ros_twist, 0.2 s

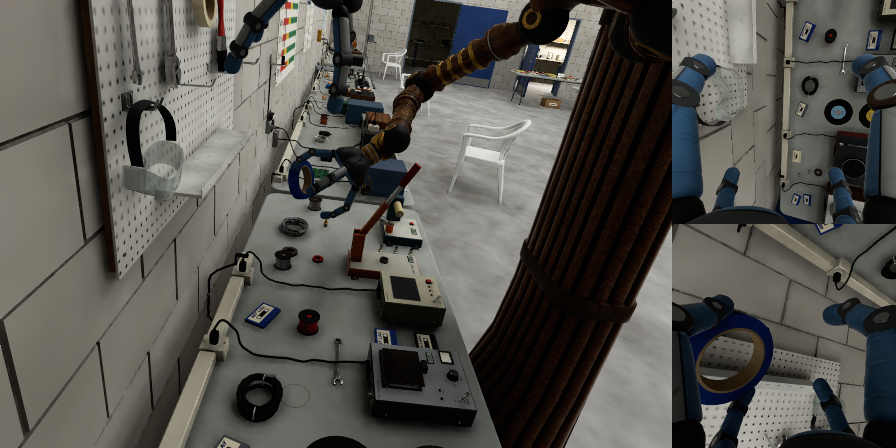R 664 -43 1123, 78 29 -56, -3 90 42, 141, tips 0 -88 178, 73 0 179, 0 73 179, -80 7 179. L 703 379 1500, 25 -21 -94, -70 -71 -2, 195, tips 0 110 179, 110 0 179, 0 -110 179, -110 0 179. Camera 632 1132 1588, -4 -90 -43, -99 -2 12

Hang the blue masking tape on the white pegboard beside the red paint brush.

right_twist: {linear: {x: 0.054, y: -0.074, z: 0.240}, angular: {x: -1.22, y: -0.28, z: -0.16}}
right_gripper: {position: 0.126}
right_thumb: {thumb_x: 0.000, thumb_y: 0.000, thumb_z: 0.000}
right_index: {index_x: 0.000, index_y: 0.000, index_z: 0.000}
right_middle: {middle_x: 0.000, middle_y: 0.000, middle_z: 0.000}
right_ring: {ring_x: 0.000, ring_y: 0.000, ring_z: 0.000}
left_twist: {linear: {x: 0.002, y: 0.000, z: -0.001}, angular: {x: 0.00, y: 0.00, z: 0.00}}
left_gripper: {position: 0.195}
left_thumb: {thumb_x: 0.000, thumb_y: 0.000, thumb_z: 0.000}
left_index: {index_x: 0.000, index_y: 0.000, index_z: 0.000}
left_middle: {middle_x: 0.000, middle_y: 0.000, middle_z: 0.000}
left_ring: {ring_x: 0.000, ring_y: 0.000, ring_z: 0.000}
